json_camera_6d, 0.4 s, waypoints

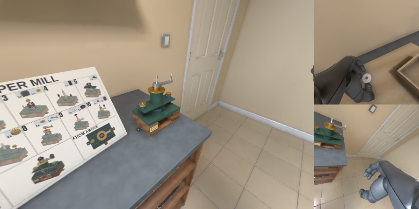R 321 -42 195, 0 86 51, -1 -51 86, 36, tips 15 21 124, 23 72 125, 6 72 126, -10 40 66, -21 39 60. L -826 241 296, 26 69 67, 65 39 -65, 21, tips 17 -21 106, 17 -72 107, 6 -43 75, -10 -40 66, -21 -39 59. Base. Head 0 17. Camera 368, 0 -86 -52
{"right": {"position": [0.321, -0.042, 0.195], "rotation": [-1.000, 0.006, -0.005, -0.007, -0.514, 0.857], "gripper": 0.036, "thumb": [0.015, 0.021, 0.124], "index": [0.023, 0.072, 0.125], "middle": [0.006, 0.072, 0.126], "ring": [-0.010, 0.040, 0.066], "little": [-0.021, 0.039, 0.060]}, "left": {"position": [-0.826, 0.241, 0.296], "rotation": [0.717, -0.605, 0.347, 0.647, 0.392, -0.653], "gripper": 0.021, "thumb": [0.017, -0.021, 0.106], "index": [0.017, -0.072, 0.107], "middle": [0.006, -0.043, 0.075], "ring": [-0.010, -0.040, 0.066], "little": [-0.021, -0.039, 0.059]}, "base": [0.000, 0.000, 0.000], "head": [-0.001, 0.297]}

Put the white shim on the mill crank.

{"right": {"position": [0.320, -0.043, 0.196], "rotation": [-1.000, 0.006, -0.005, -0.007, -0.514, 0.858], "gripper": 0.035, "thumb": [0.015, 0.022, 0.124], "index": [0.023, 0.072, 0.125], "middle": [0.006, 0.072, 0.126], "ring": [-0.010, 0.041, 0.065], "little": [-0.021, 0.039, 0.060]}, "left": {"position": [-0.826, 0.241, 0.296], "rotation": [0.717, -0.605, 0.346, 0.647, 0.393, -0.653], "gripper": 0.014, "thumb": [0.018, -0.026, 0.106], "index": [0.018, -0.067, 0.107], "middle": [0.006, -0.043, 0.075], "ring": [-0.010, -0.041, 0.067], "little": [-0.021, -0.039, 0.060]}, "base": [0.000, 0.000, 0.000], "head": [0.000, 0.299]}
